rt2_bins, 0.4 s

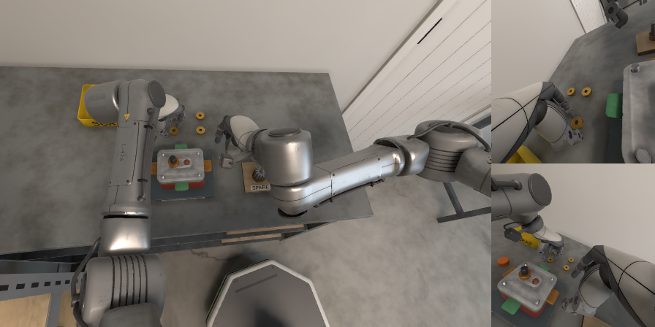R 567 106 988, 5 31 -95, 99 -15 0, 28, tips 14 20 134, 17 81 135, 7 47 80, -11 43 71. L 719 196 878, 0 0 -100, -51 86 0, 14, tips 15 -29 134, 17 -70 135, 7 -48 68, -11 -47 60. Base. Camera 329 208 1506, 33 -26 -91, -33 -93 15

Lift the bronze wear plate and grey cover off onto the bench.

0 126 146 115 138 128 118 187 128 128 128 128 128 128 128 128 128 128 128 128 127 128 165 127 128 131 185 128 133 128 128 120 128 128 129 136 128 130 135 128 128 128
